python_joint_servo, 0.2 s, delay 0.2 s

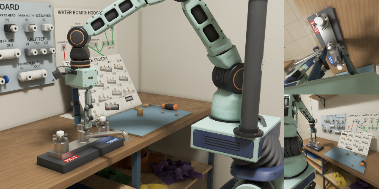R joints -57 30 -21 95 12 58 -52, 416 337 121, 0 -1 -100, 99 -11 0, 43. Torso joints 271. Base. Camera -403 1182 467, 55 -81 -21, -82 -57 1
arm.servo_j([-0.997, 0.530, -0.375, 1.651, 0.217, 1.011, -0.907])
arm.gripper.move(0.043)
torso.move(0.271)
base.move(0.000, 0.000, 0.000)

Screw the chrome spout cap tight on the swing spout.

arm.servo_j([-0.862, 0.511, -0.192, 1.649, 0.111, 1.001, -1.706])
